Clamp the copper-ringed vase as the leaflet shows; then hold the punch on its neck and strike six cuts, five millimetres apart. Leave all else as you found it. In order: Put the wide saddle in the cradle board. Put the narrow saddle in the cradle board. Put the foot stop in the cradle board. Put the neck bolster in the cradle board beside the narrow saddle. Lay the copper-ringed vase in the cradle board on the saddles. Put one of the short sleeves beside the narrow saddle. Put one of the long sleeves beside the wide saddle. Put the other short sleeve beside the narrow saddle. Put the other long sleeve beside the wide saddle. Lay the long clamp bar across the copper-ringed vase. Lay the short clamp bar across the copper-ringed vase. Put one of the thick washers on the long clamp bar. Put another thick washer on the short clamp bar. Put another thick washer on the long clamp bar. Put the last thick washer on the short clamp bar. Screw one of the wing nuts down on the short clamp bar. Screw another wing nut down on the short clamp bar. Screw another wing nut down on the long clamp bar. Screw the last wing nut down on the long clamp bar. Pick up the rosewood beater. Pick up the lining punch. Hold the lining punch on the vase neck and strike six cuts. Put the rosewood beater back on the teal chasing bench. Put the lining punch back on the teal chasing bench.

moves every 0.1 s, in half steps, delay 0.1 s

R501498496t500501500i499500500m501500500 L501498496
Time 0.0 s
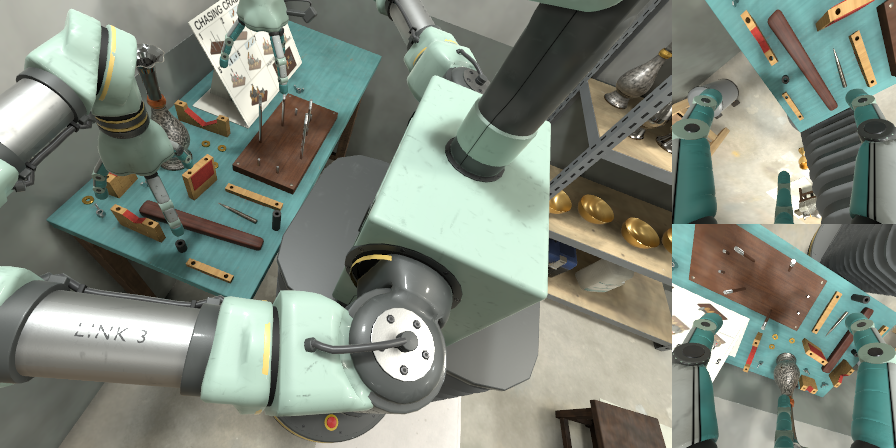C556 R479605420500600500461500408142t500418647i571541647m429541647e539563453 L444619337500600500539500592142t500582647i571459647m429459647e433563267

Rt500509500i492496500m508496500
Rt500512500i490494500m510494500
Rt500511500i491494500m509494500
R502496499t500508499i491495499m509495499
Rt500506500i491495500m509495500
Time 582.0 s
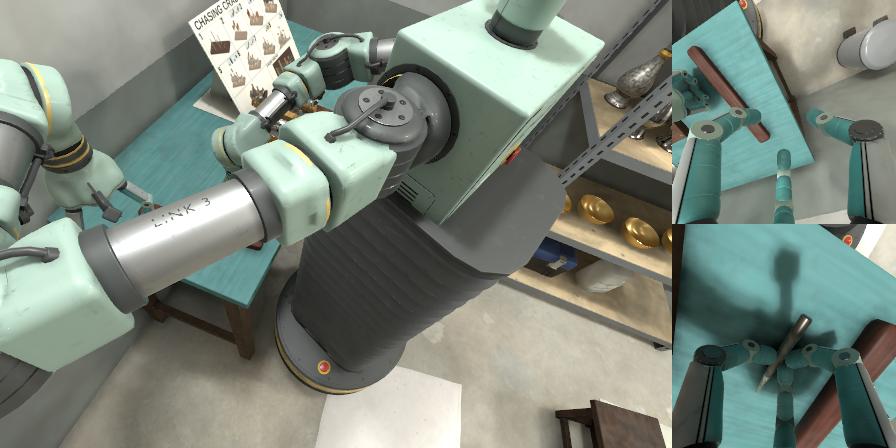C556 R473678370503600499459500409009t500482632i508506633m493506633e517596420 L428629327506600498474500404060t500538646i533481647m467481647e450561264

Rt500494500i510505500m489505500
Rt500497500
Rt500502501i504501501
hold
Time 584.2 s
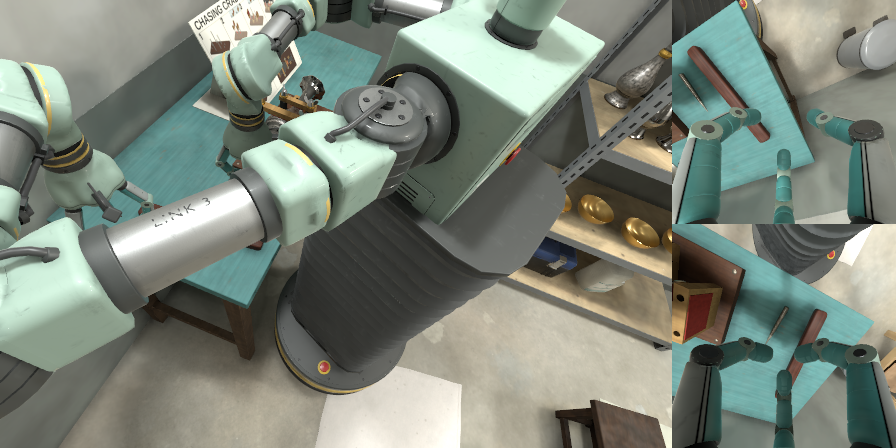C556 R479637368503600499459500409027t500478633i518511633m481511633e512566429 L428629327506600498474500404060t500538646i533481647m467481647e450561264

R504492499
hold
hold
hold
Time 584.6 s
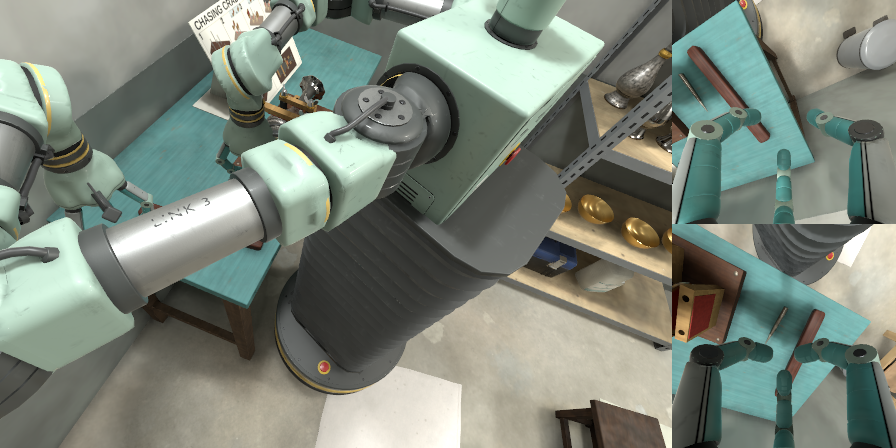C556 R479636368503600499459500409027t500478633i518511633m481511633e512564429 L428629327506600498474500404060t500538646i533481647m467481647e450561264

hold
hold
hold
hold
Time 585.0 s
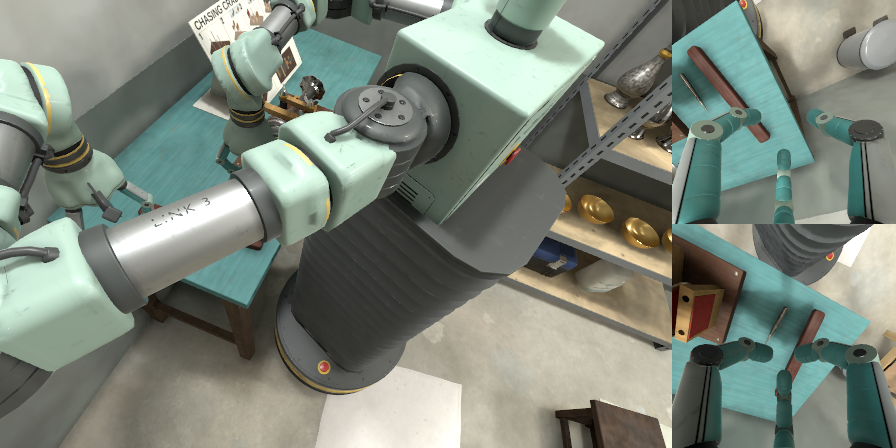C556 R479636368503600499459500409027t500478633i518511633m481511633e512564429 L428629328506600498474500404060t500538646i533481647m467481647e450561264

hold
hold
hold
hold
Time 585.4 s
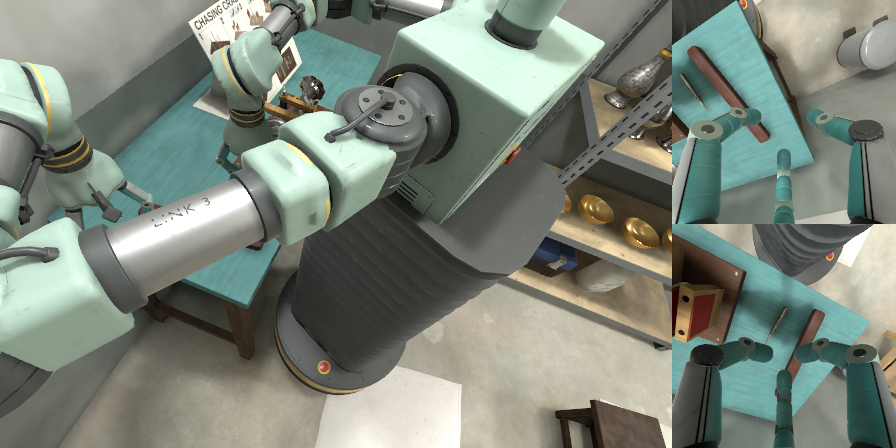C556 R479636368503600499459500409027t500478633i518511633m481511633e512564429 L428629328506600498474500404060t500538646i533481647m467481647e450561264

done
